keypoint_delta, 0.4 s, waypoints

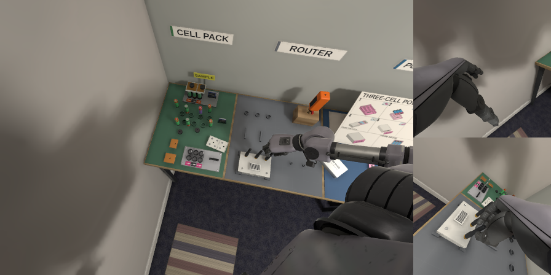R 285 833 247, 0 100 0, -98 0 18, 15, tips 14 32 124, 22 61 125, 5 62 125, -11 40 66, -27 38 60. L -243 691 -222, 1 96 30, 92 11 -37, 96, tips 15 12 123, 26 -105 124, 5 -106 125, -16 -106 122, -40 -102 103. Base. Camera 960, 0 93 36, 100 0 0

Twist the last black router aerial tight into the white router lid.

R501499500490500520506500477t500500500i500501500m500500500r500500500l500500500 L500500500 B500500500
